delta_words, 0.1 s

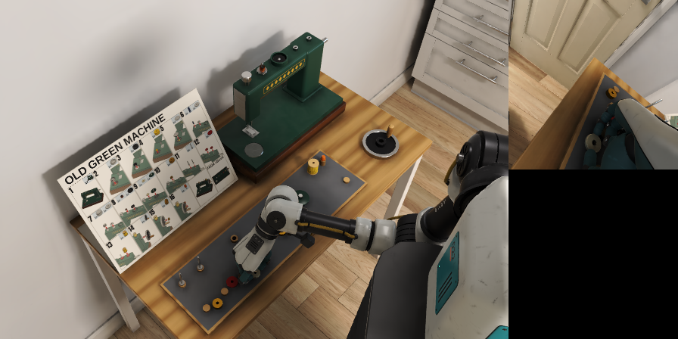R 5 1214 592, 0 100 0, -70 0 -71, 11, tips 17 28 106, 18 65 107, 6 44 69, -10 40 62, -21 39 56. Base. Camera 1222, 0 80 61, 100 0 0

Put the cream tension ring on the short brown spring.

R up 18 away 3 close 2t500501499i500498499m500500500r500501499l500501500 B500500500
